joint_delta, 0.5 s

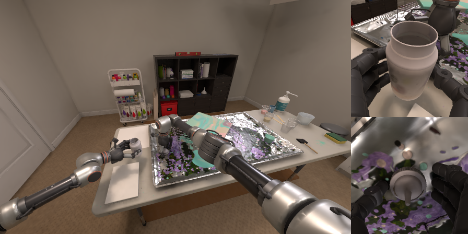R joints 70 -1 -64 27 -122 84 -126, 705 -54 23, 0 0 -100, 87 -49 0, 64, tips 0 -41 145, 23 40 147, 0 40 147, -23 40 147. L joints 49 48 -72 105 65 -12 86, 672 125 122, 54 -78 -31, -82 -57 0, 54, tips 0 37 144, 23 -33 146, 0 -35 146, -23 -34 146. Torso joints 541. Base. Camera 138 -17 653, 83 -16 -53, -19 -98 0

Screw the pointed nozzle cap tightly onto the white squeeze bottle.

R500500500499500500499502t500499500i500500500m500500500r500500500 L500500500500500500500485t500474493i500513497m500514497r500514497 B500500500
